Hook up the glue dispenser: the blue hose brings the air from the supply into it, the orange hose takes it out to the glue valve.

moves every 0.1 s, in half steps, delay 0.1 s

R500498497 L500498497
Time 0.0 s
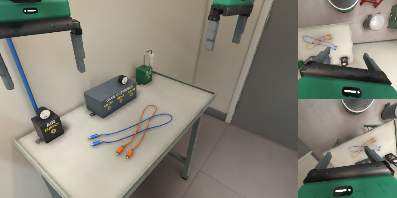C534 R552542375501600500419500441110e643501362 L453543325500600500419500441110e432501235

B503498505
B509492518
R500500500 L500500500 B518484535
B526478550
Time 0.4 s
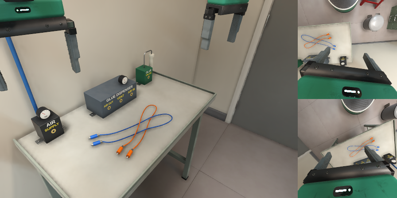C534 R544542378501600500422501437110e636501371 L449542322500600500422500437110e432501233

B532474559
B534472564
B534473564
B531476558
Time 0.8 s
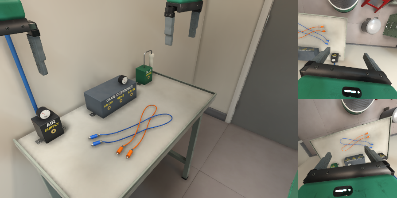C534 R517543390501600500436500423110e609501399 L434543317500600499436500423110e435501225

B524480547
B516486533
B508493516
hold
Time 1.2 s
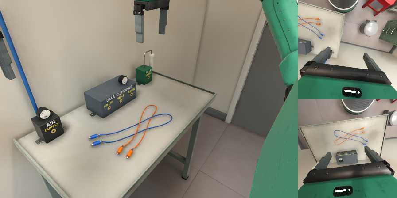C534 R502542393501600500444500417110e592501412 L426543312501600500444500417110e437501220

hold
hold
hold
hold
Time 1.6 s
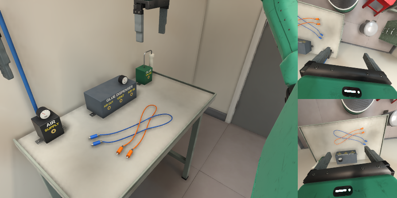C534 R502542393501600500444500417110e592501412 L427543312500600500444500417110e437501220

hold
hold
hold
hold
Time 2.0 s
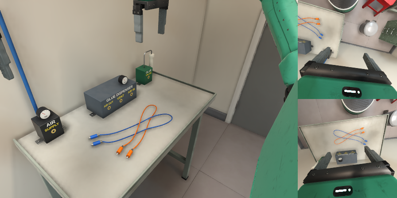C534 R502542393501600500444500417110e592501412 L427543312500600500444500417110e437501220

R495518493502488501460
R488540486502476504460
R483560479502464504460
R479576475503452505460e478528515
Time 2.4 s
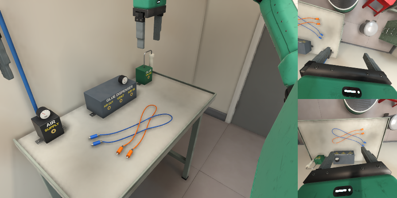C534 R500550390499600501458500409070e591504414 L427543312500600500444500417110e437501220

R474592469502442507460e474534517
R470600466501438508500e469540519
R469604465500436510500e467546520
R470606464500436510500e464548517
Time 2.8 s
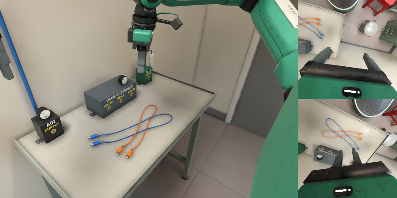C534 R493572383493600500503500400030e585512417 L427543312500600500444500417110e437501220

R470606464498434509500e459552516
R470604464498434509500e456554514
R470604464498436509500e453556511
R471604462497436508500e450558509
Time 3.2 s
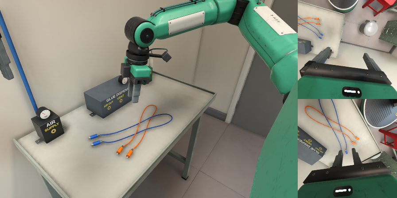C534 R487596376488599493550500414030e576524420 L427543312500600500444500417110e437501220

R468602460494436508500e445560505
R469598458492436507500e443560501
R471584462495444506500
R476570466496452505500
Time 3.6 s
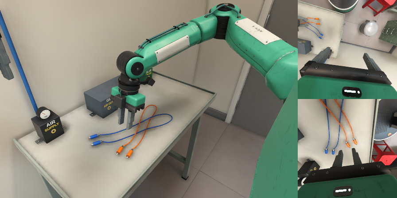C534 R480617367490598483584499446030e564536420 L427543312500600500444500417110e437501220

R481548472498466503500
R488532480497476500500
R495514491
R500502497499498502500
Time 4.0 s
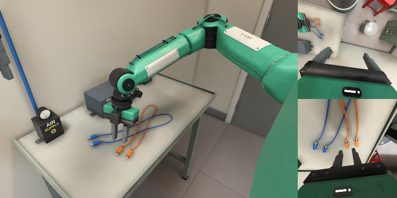C534 R477625362493598479593499463030e558542419 L427543312500600500444500417110e437501220

hold
R501498498
hold
R501498498
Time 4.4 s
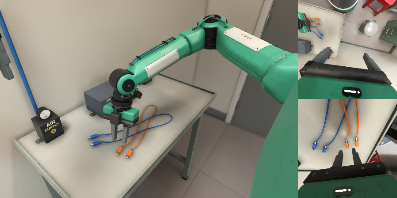C534 R477625362492597479593499463030e558542419 L427543312500600500444500417110e437501220

hold
R504496498
hold
hold
hold
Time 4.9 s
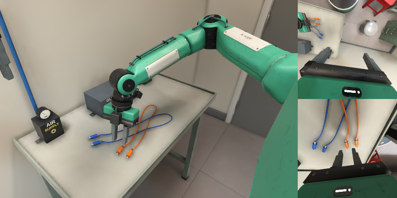C534 R477625362492597479593500463030e558542419 L427543312500600500444500417110e437501220

R500516497
R500536497500498500500e485514496
R498546499
R500546500
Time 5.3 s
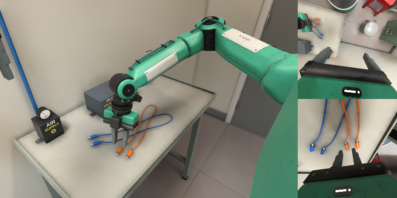C534 R477631362492597479593499463030e556545419 L427543312500600500444500417110e437501220

R503538500
R503524500
R501512498
hold
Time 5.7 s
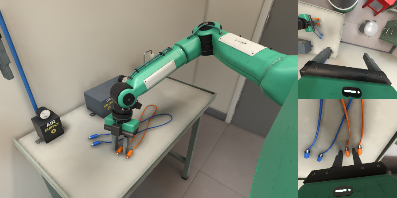C534 R477637362492597478593499463029e555548419 L427543312500600500444500417110e437501220

R501500498502500501470
hold
R500500500500500500500
hold
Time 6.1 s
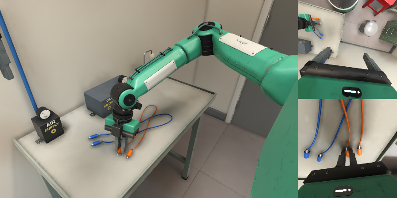C534 R477637362492597479593500464012e555548419 L427543312500600500444500417110e437501220

hold
hold
R502480501500502500500
R504458508500506500500
R510440533500520500500e537470511
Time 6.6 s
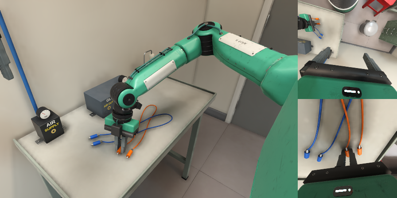C534 R477635363492597479593500462012e557546419 L427543312500600500444500417110e437501220

R520436559500534500500e554466515
R527448585499542502500e576476520
R532466604499548502500e580488518
R534484611500550500500e580496515
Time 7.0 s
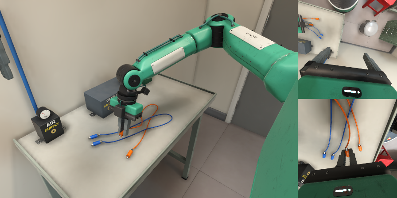C534 R481623378486597481580500439012e573541423 L427543312500600500444500417110e437501220

R535492614500550500500e571500510
R536496615500548500500
R537498614500548500500
R538500617503548500500
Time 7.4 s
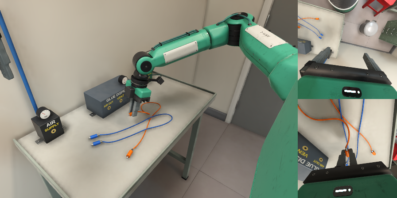C534 R488622403480597487552499414012e589542426 L427543312500600500444500417110e437501220

R537498614503548500500e546504500
R536498613500548500500e537498499
R535496614500548500500
R536496615502548501500
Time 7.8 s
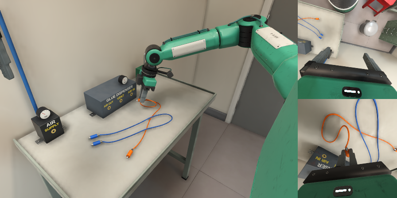C534 R495622429477597495517499402012e599543425 L427543312500600500444500417110e437501220

R537498614502548501500
R539498615502548501500e504502501
R536498615501548498500
R533504613503548500500
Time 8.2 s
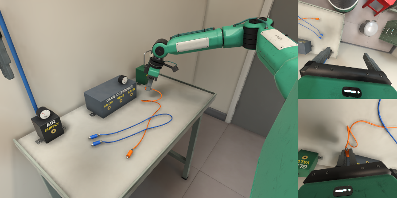C534 R503622455477597504481500402012e602544425 L427543312500600500444500417110e437501220

R528514609502548501500
R523522597502544501500e463510504
R514524580503536500500
R508520557503526500500
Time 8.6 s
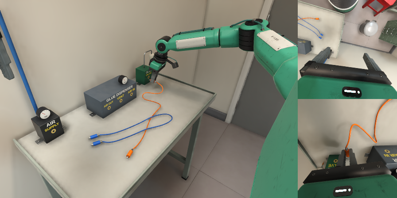C534 R509626478480597512449500414012e597546426 L427543312500600500444500417110e437501220

R504514537500518500500
R502506514500508500500
hold
hold
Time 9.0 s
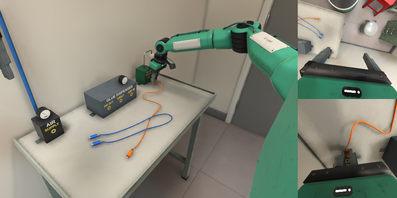C534 R510630485481597514440500420012e594548426 L427543312500600500444500417110e437501220

hold
R501498498
hold
R499496502
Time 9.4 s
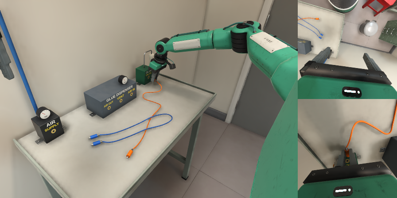C534 R510630485481597514440500420012e594548426 L427543312500600500444500417110e437501220

R498496509500502500500
R496496512
R494496511
R491496508
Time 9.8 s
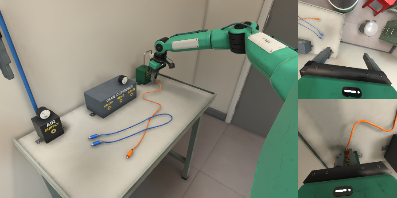C534 R509630488481597514439500421012e591549426 L427543312500600500444500417110e437501220

R491496508
R489496507
R488496508502500501500
R485496509
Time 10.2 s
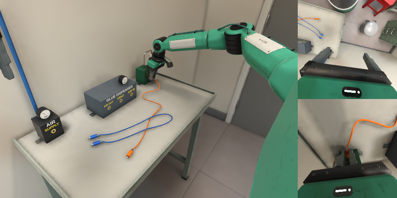C534 R506630490482597514439500421012e587550426 L427543312500600500444500417110e437501220

R483496512
R479496514
R476496517
R480496515
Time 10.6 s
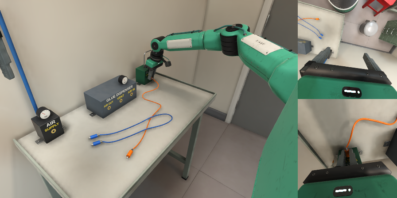C534 R505629491483598513439500421012e583551426 L427543312500600500444500417110e437501221

R480496515
hold
hold
R491496508
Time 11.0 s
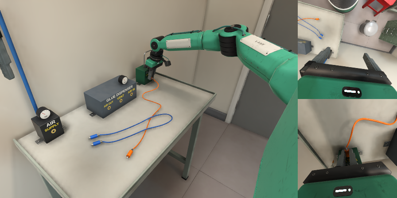C534 R505629491484598512439500421012e582551425 L427543312500600500444500417110e437501221

R499496502e517488501
R502496497
R502496494
R502496494
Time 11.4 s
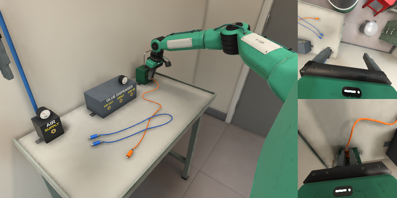C534 R505630491482597514439500421012e585549426 L426543312500600500444500417110e437501220

hold
hold
hold
R500494497500500500518
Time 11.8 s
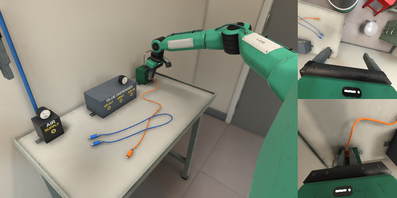C534 R505630491481597515439500421012e586549426 L427543312500600500444500417110e437501220

R500494497
R500496497
hold
hold
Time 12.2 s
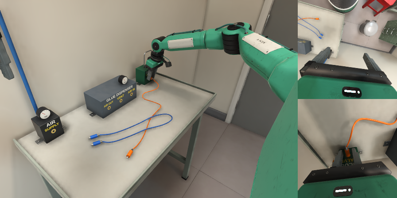C534 R505629491481597515439500421030e586549426 L427543312500600500444500417110e437501220

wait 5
R500496497
hold
hold
hold
R503478490500498500500
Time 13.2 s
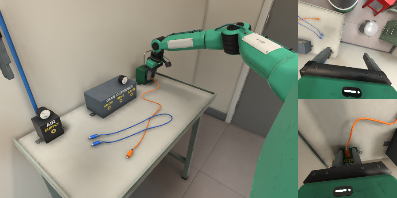C534 R505629491481597515439500421030e585549426 L427543312500600500444500417110e437501220

R506460477500496500500
R505460448500488500500
R499470418500480500500
R484478398500472500500e532478498
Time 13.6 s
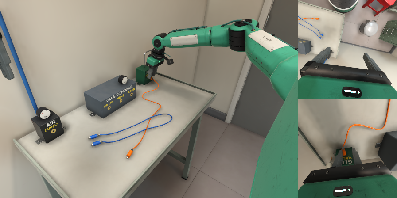C534 R505622481480597513446500416030e594545426 L427543312500600500444500417110e437501220

R470486390500470500500
R456492388500468497500
R448496392500468497500
R442500393498468499500e464492500
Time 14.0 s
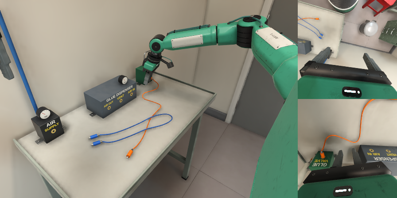C534 R497621457478597508467501405030e595542426 L427543312500600500444500417110e437501220

R441500394499470502500e457488499
R441498394500470500500
R442500393498468499500
R442500393498468499500
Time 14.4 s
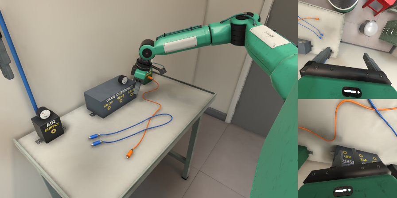C534 R484621434477597503490500400030e587541425 L427543312500600500444500417110e437501220

R442500396500470500500e437494493
R444500397500470500500e433492491
R444498397500470500500e430496488
R441502397500470500500e426500484
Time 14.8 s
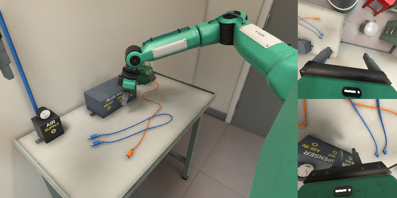C534 R472622412478597497514500401030e573539423 L427543312500600500444500417110e437501220

R440504399500470500500e421504481
R436506401500470500500e415508476
R435508405500470500500e411510470
R441510420500474500500e421516471
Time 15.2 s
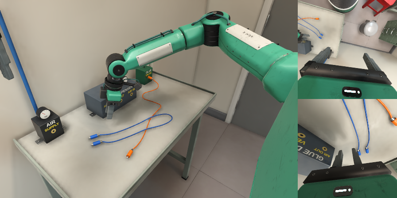C534 R458623390479598492536500407030e555540418 L427543312500600500444500417110e437501220

R450508435500478500500e431516471
R462506452500484500500e452512477
R475504467499488502500e465508483
R490500484e483506492
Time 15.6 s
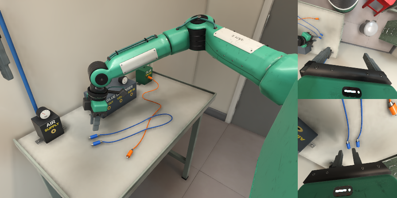C534 R449625379481598490548500412030e544542413 L427543312500600500444500417110e437501220

hold
hold
hold
hold
hold
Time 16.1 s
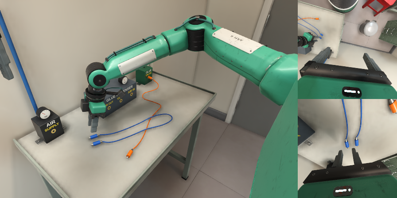C534 R449625379481597489548500412030e544542413 L427543312500600500444500417110e437501220

hold
R502500501
hold
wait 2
R503514500
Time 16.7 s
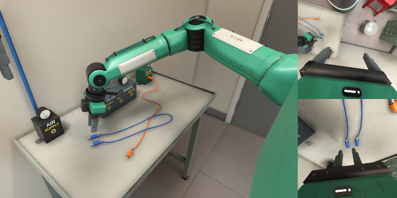C534 R449626379481597489548500412030e544542413 L427543312500600500444500417110e437501220

R504532501500498500500
R504544501
R503544500
R501534498
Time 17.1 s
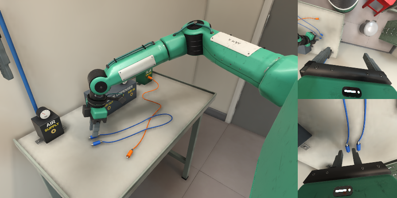C534 R449634379481597489549500413030e543547413 L427543312500600500444500417110e437501220

R502522497
R501510498500500500500
R503502500
hold
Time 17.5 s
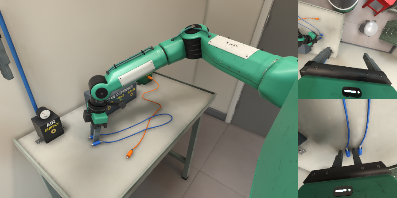C534 R449638379481598489549500413030e543549413 L427543312500600500444500417110e437501220

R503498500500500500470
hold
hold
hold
